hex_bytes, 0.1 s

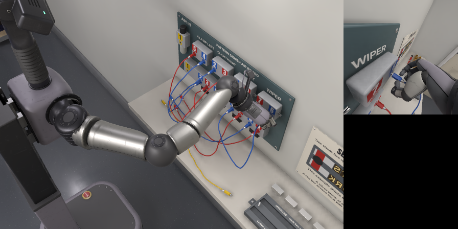R 273 1008 789, 38 88 29, 63 -1 -78, 9, tips 14 25 90, 15 55 92, 5 37 61, -9 34 55. Base. Camera 1269, -3 77 63, 100 4 0

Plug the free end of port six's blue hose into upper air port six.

7FB7FD7FF800800800E56800800800800800800800800800800800800800800800
